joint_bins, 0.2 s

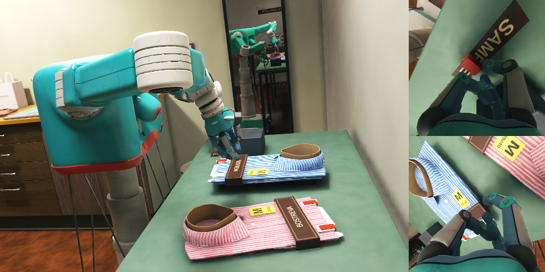R joints 88 63 -86 137 67 -71 -76, 383 -170 989, 36 11 -93, -93 13 -34, 0, tips 0 23 85, 22 0 123, 0 22 123, -22 0 123. L joints 31 60 -45 134 -116 97 145, 305 267 875, 0 0 -100, 24 97 0, 29, tips 0 22 123, -18 0 84, 0 -21 123, -17 0 123. Torso joints 476. Base. Camera 404 -1102 1302, -10 96 -27, 99 7 -13

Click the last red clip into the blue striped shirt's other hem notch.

128 128 128 128 128 128 128 0 128 128 128 128 128 128 128 128 128 128 128 128 128 128 128 128 128 128 128 60 128 128 128 129 128 125 128 128 128 128 128 128 128 128 128 128
